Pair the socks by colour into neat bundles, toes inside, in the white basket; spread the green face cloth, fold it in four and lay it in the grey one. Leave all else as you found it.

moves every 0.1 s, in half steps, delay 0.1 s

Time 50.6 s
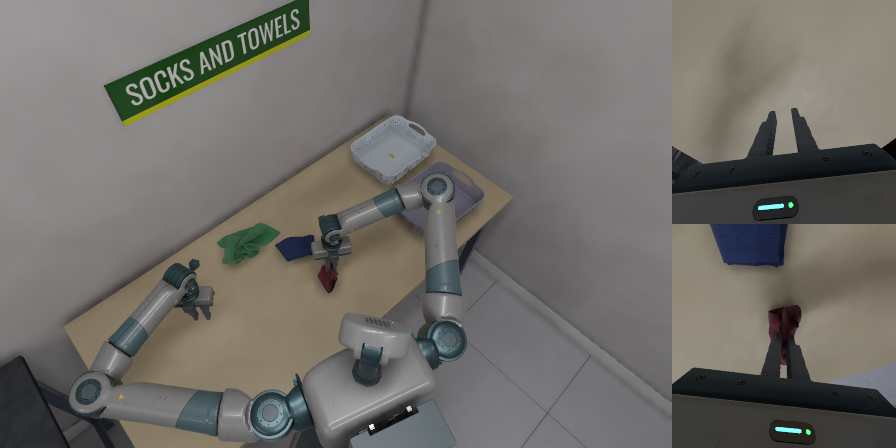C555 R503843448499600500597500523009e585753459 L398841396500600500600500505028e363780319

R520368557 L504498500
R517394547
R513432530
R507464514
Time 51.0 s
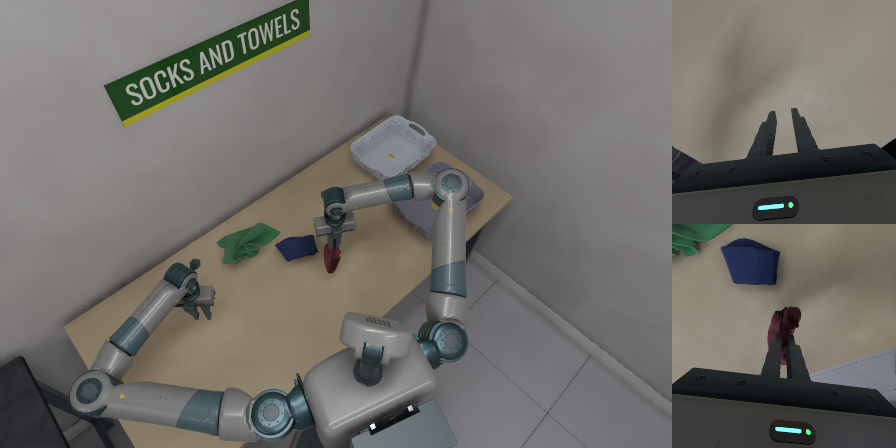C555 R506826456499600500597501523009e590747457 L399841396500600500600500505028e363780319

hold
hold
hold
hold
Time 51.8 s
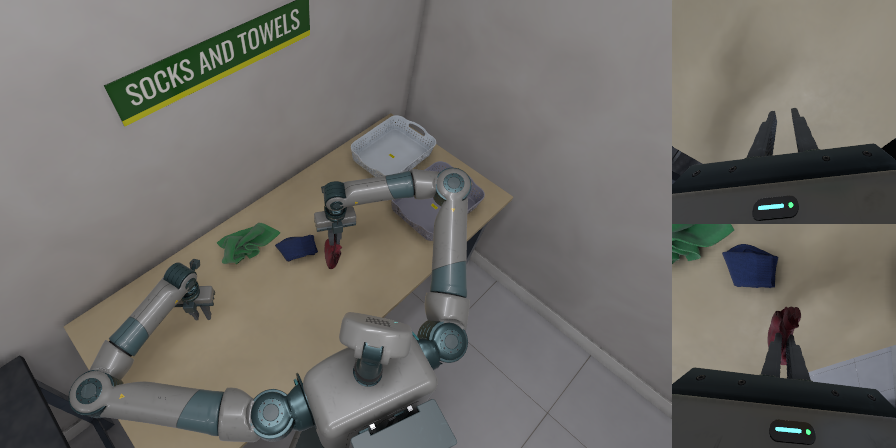C555 R506823457500600500597500523009e591745456 L398841396500600500600500505028e363780319

hold
hold
hold
hold
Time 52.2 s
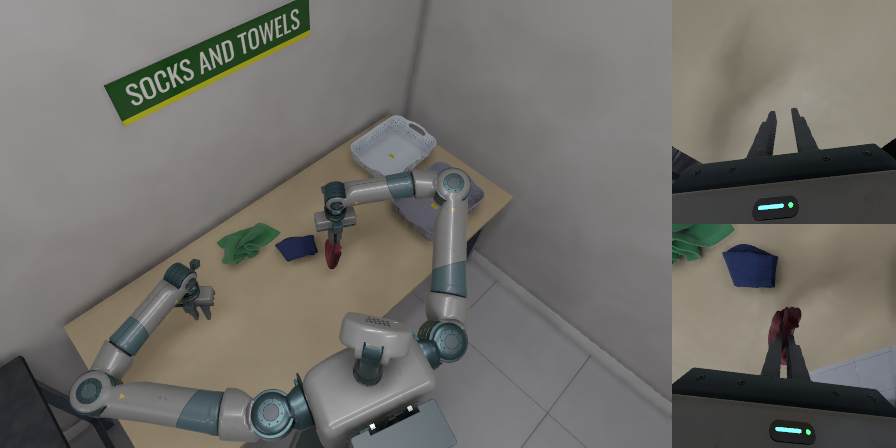C555 R506823457500600500597500523009e591745456 L398841396500600500600500505028e363780319

hold
hold
hold
hold
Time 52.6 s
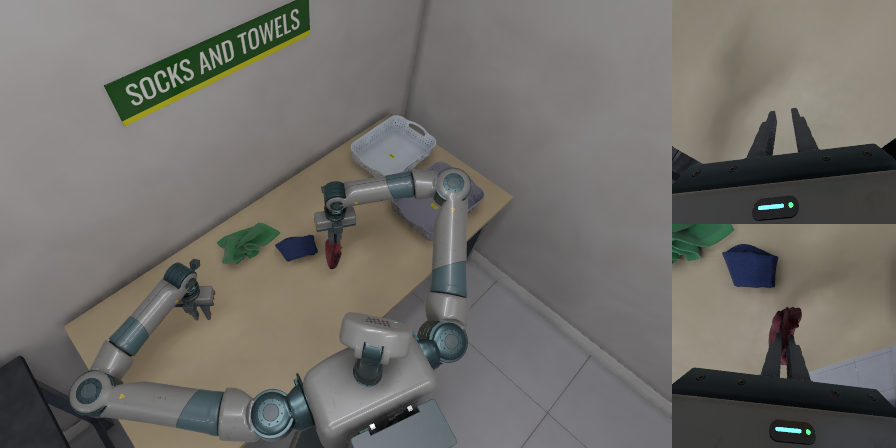C555 R506823457500600500597500523009e591745456 L398841396500600500600500505028e363780319

hold
B503495503
B508487509
B515477517
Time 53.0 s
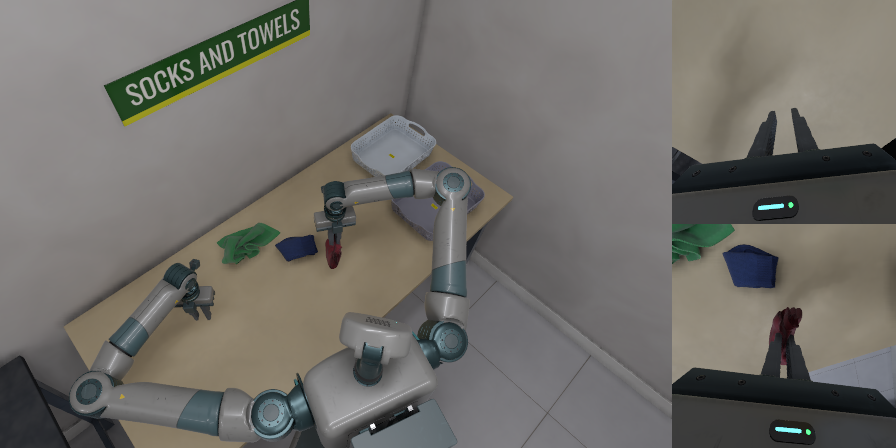C555 R505823457500600500597500523009e591745457 L398841396500600501600500506028e363780319

R507502505 B522467524
B528459530
R504500503499500498500 B532453534
B535449537
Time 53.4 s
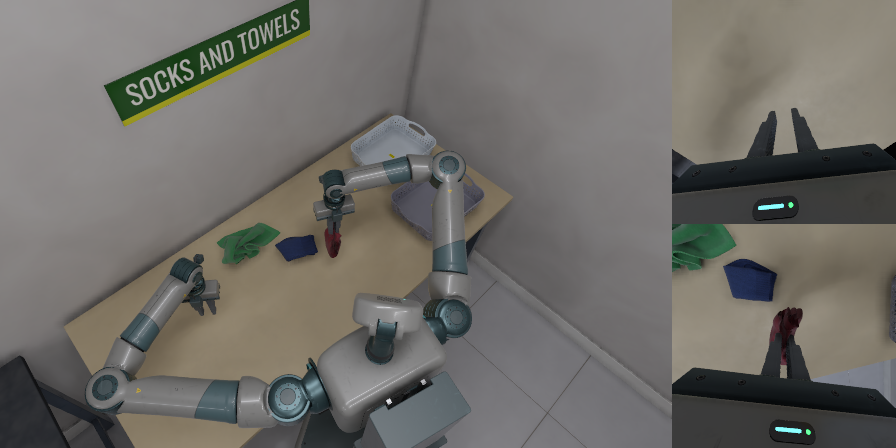C555 R505823471499600500595500531009e590746474 L403841402500600500599500513028e372780322

B536446540
B537445541
B536447539
B534450536
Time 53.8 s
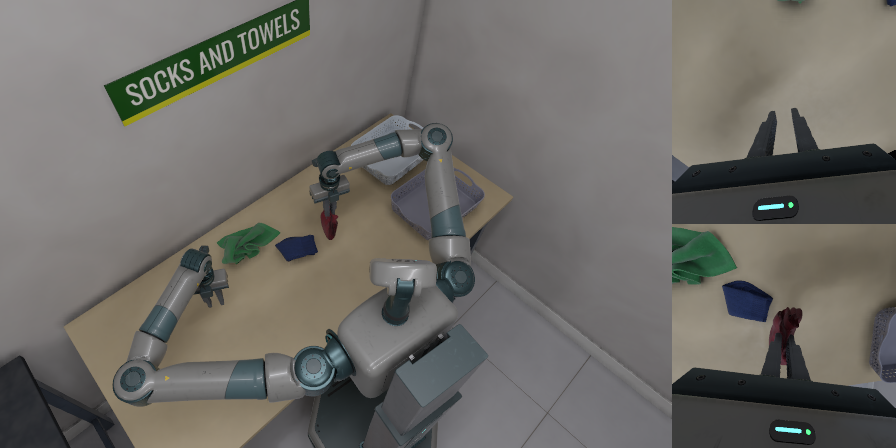C555 R500823493500600500590500543009e583745510 L408841411500600500596500526028e390780328

B530455533
B526462529
B520470522
B514480515
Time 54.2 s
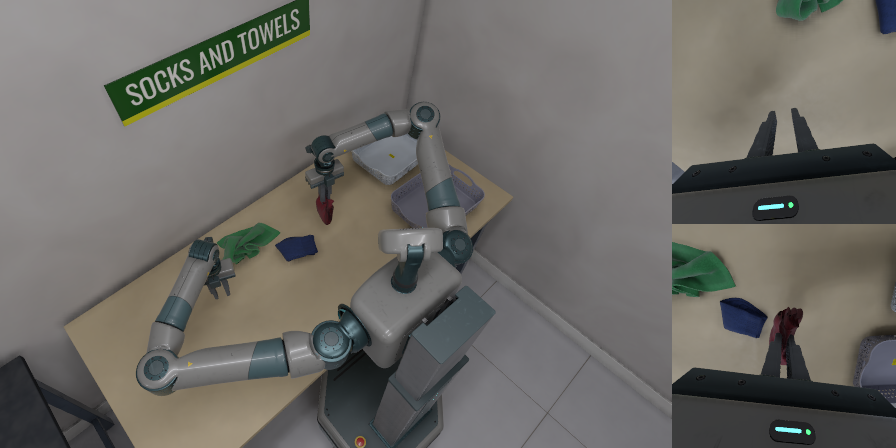C555 R496823506500600500587500550009e578745528 L411841417500600500594500534028e399780332

B507490508
hold
hold
hold
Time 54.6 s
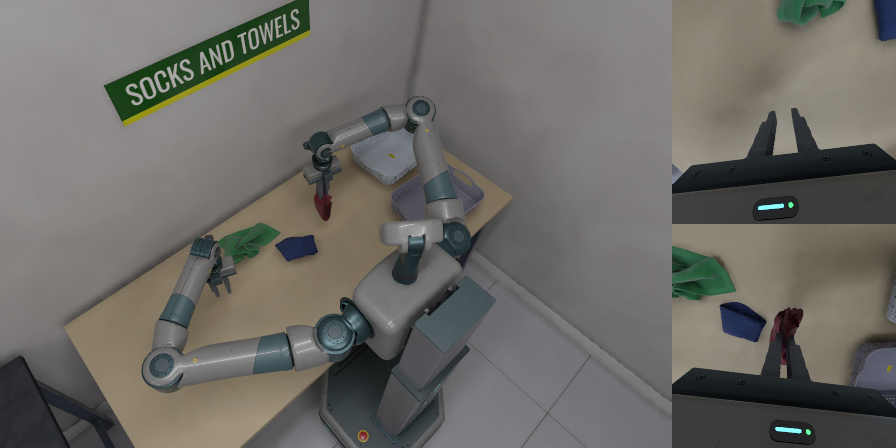C555 R495823509500600500586500552009e575745535 L411841418500600500593500536028e402780334

hold
hold
hold
hold
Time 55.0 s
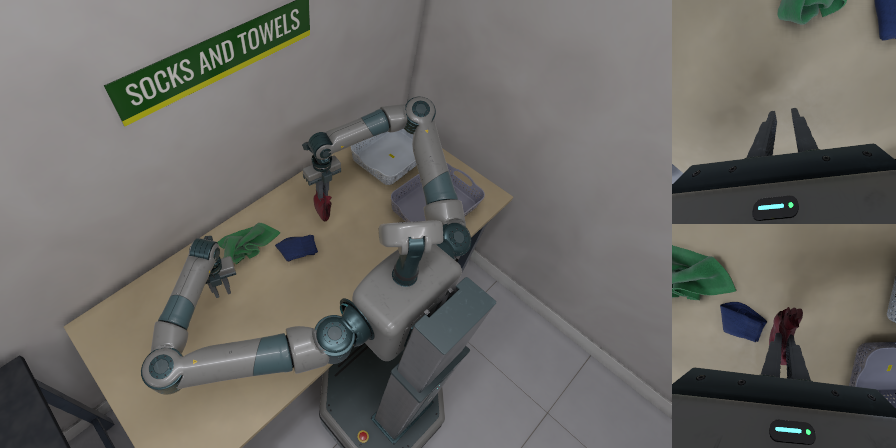C555 R495823509501600500586500552009e575745534 L411841418500600500593500536028e402780334

R504498498
hold
hold
hold
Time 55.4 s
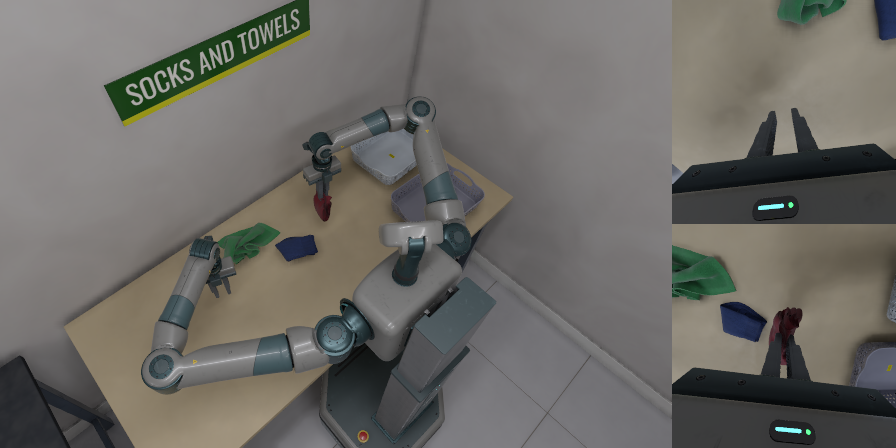C555 R495823509500600500586500552009e575745534 L411841418500600500593500536028e402780334

hold
hold
hold
hold
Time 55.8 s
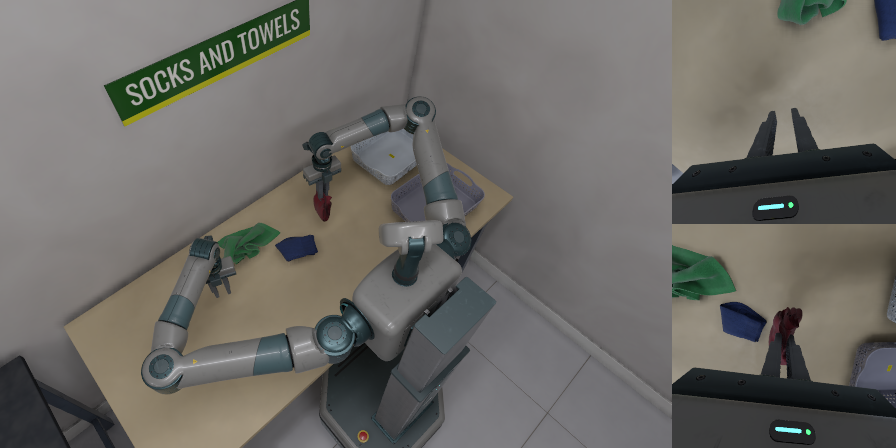C555 R495823509500600500586500552009e575745534 L411841418500600500593500536028e402780334

hold
hold
hold
hold
hold
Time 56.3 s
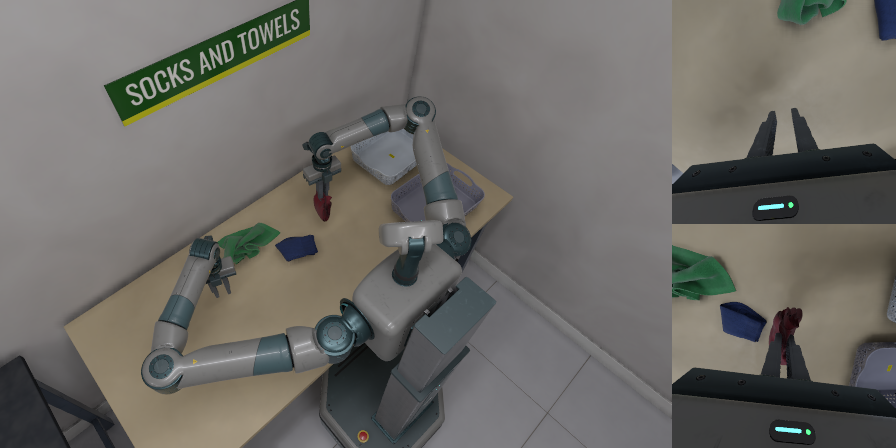C555 R495823509500600500586500552009e575745534 L411841418500600500593500536028e402780334

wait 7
R520498526500508500500
R539500556500516500500
R564500593500528500500
R581502618501536502500e597520519
R592502631503542501500e606520516
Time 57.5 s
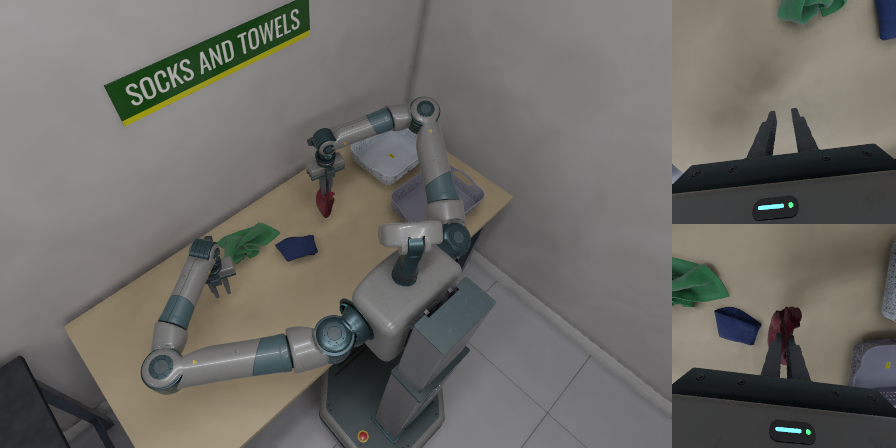C555 R499823516500600500589500545009e581747536 L411841418500600500593500536028e402780334

R596502638503544501500e602522512
R596502638504544500500e596524508
R595504640504544500500e588526505
R595502640504544500500e580524503
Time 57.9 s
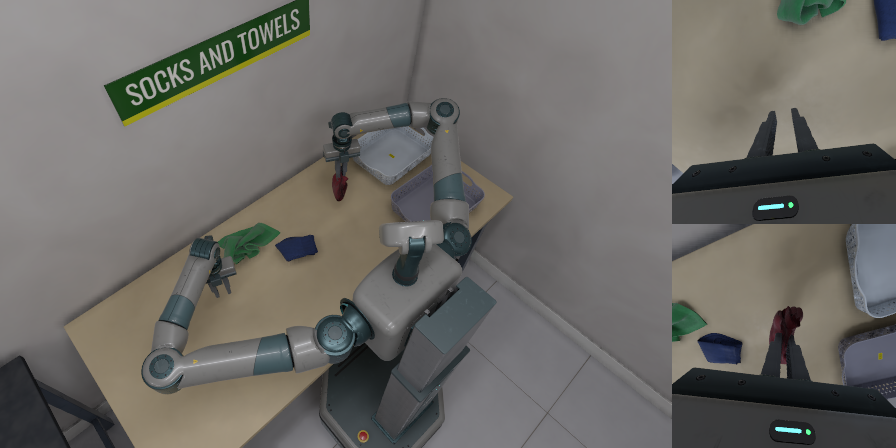C555 R515824540500600501598500521009e602751539 L411841418500600500593500536028e402780333

R595502640505546502500e572524500
R593502641505546502500e564524499
R592504639506546504500e555526499
R592502639506546504500e547524499
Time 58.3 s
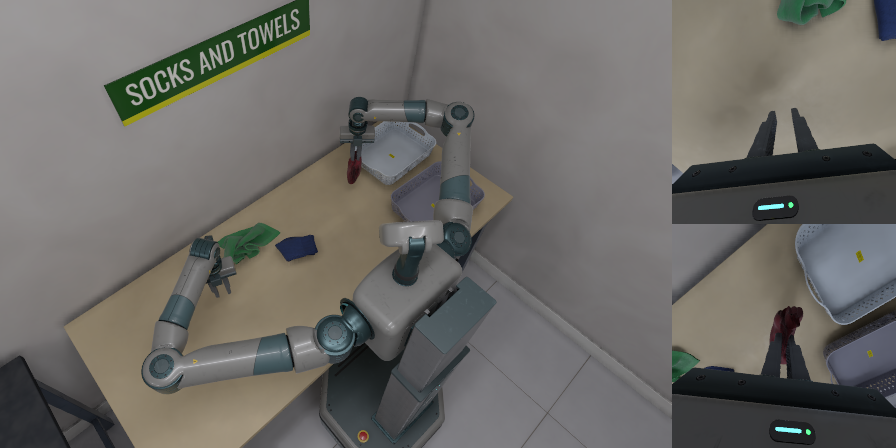C555 R529825562499600503600501497009e614755538 L411841418500600500593500536028e402780334

R593502641508546503500e536524500
R594502639506546504500e525520501
R595502640506546504500e514518502
R592502639506546504500e502516504
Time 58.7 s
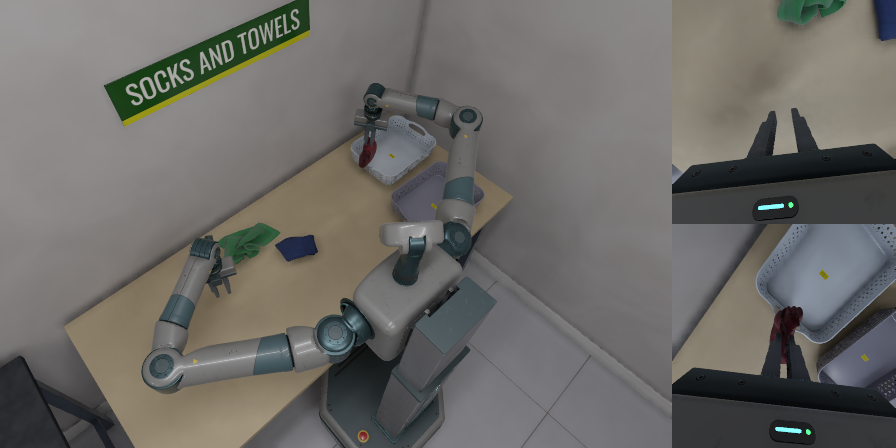C555 R542825582498600505597503475009e619758538 L412841418500600500593500536028e402780334

R592502639506546504500e490518507
R592502639506546504500e476516510
R592502639506546504500
R588506635507544505500
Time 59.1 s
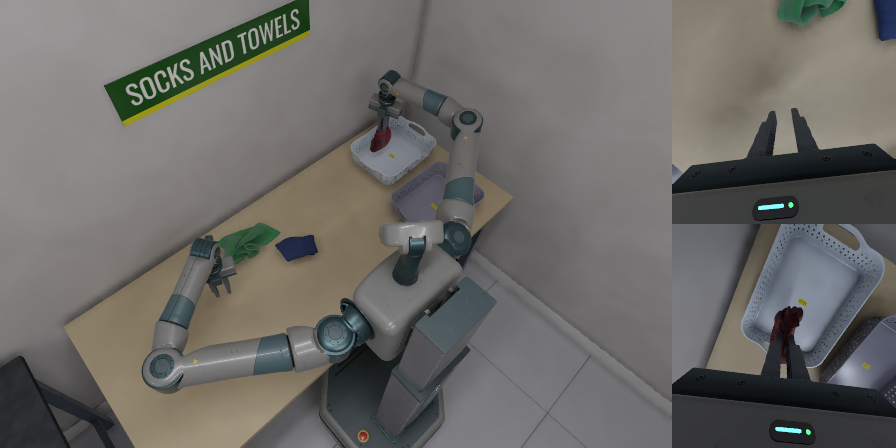C555 R558826607498600507586506450009e618761539 L412841418500600500593500536028e402780334

R584514628507542505500
R574548604503534505500
R562588574500526504500
R547624537496518506500
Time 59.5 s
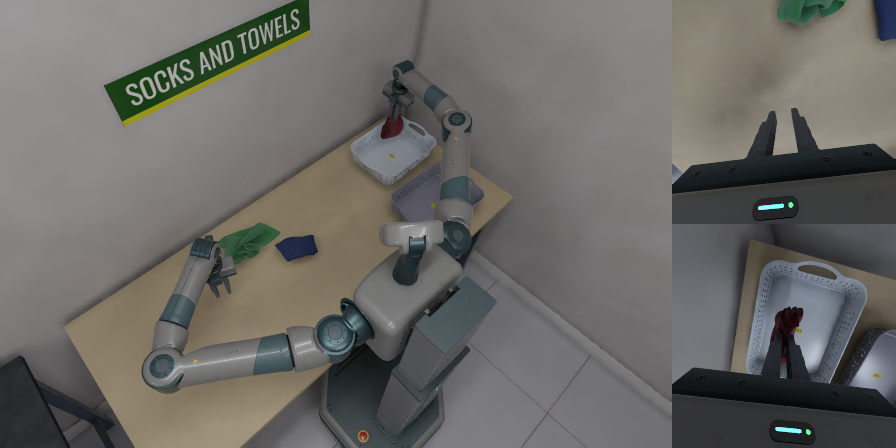C555 R570829624496599509575509434009e611765541 L412841418500600500593500536028e402780334

R535640507497510508500
R535630480504504512500
R538606463510502515500
R542584454513500518500e639524469
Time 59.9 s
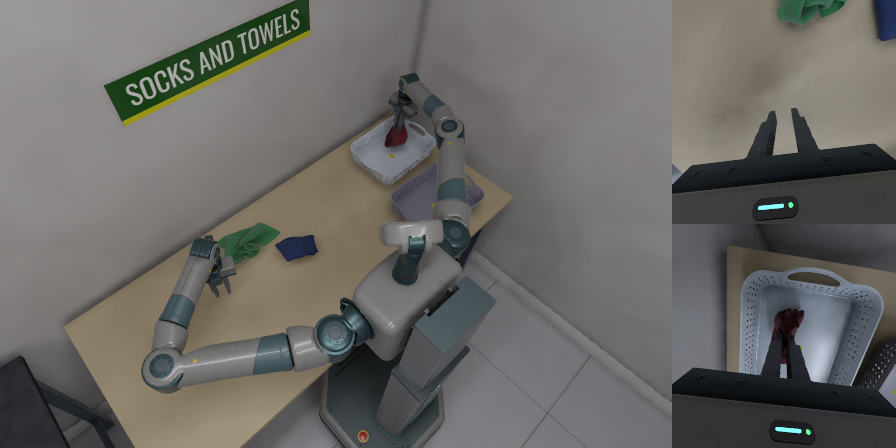C555 R578852628493599509569511429009e617778542 L411841418500600500593500536028e402780334

R540572451517500521500
R536564455517500521500
R531560460516500519523
R524542468512500514500
